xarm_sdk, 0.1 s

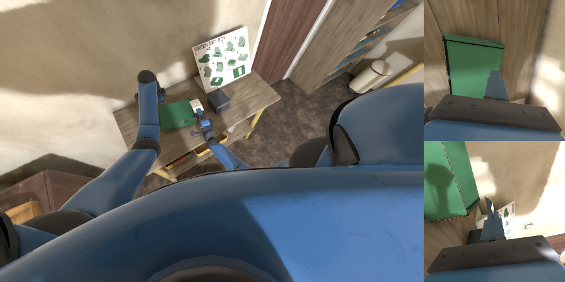R 590 -78 916, 99 11 7, -7 -1 100, 0. L 689 120 955, 24 0 -97, 97 0 24, 0. Base. Head -16 67. Camera 86 -16 1635, 37 -11 -92, -28 -96 0
right.set_servo_cartesian([590.3, -78.4, 915.7, 85.8, -0.3, 96.4])
right.set_gripper_position(3)
left.set_servo_cartesian([688.9, 120.0, 954.5, 166.1, 0.0, 89.8])
left.set_gripper_position(0)
base.move(0.0, 0.0, 0.0)
head.move(-16.0, 67.1)

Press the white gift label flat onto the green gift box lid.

right.set_servo_cartesian([595.6, -30.1, 915.8, 85.9, 0.0, 93.9])
right.set_gripper_position(0)
left.set_servo_cartesian([688.9, 120.1, 954.4, 166.1, 0.1, 89.7])
left.set_gripper_position(1)
